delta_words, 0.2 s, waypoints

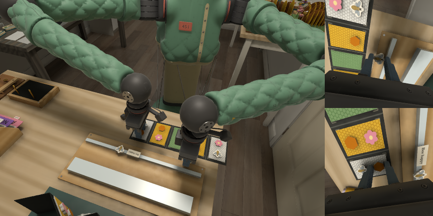R -65 564 407, 0 100 0, -29 0 -96, 30. L 93 537 287, 0 100 -1, -31 -1 -95, 28. Camera 585, 2 73 68, 100 -3 0

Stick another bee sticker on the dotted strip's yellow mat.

R left 22 up 26 near 28 tipaway 0 open 8 L right 35 down 1 away 65 tipaway 0 close 11
